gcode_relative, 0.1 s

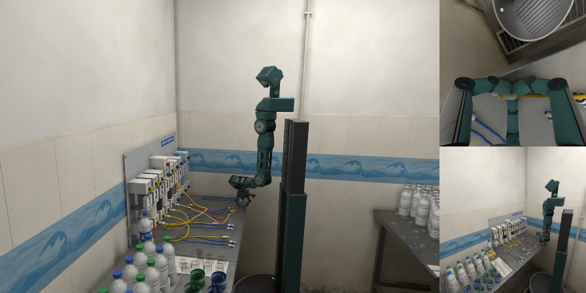R 165 -235 0, -5 -7 -100, 94 35 -7, 10, tips 0 -11 134, 8 4 133, -17 10 137. Base. Camera 465 1672 849, -6 -98 -20, -100 6 1

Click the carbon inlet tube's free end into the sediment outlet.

G91 G1 X5.0 Y-5.8 Z10.9 A-0.3 B1.0 C2.5 S0.0
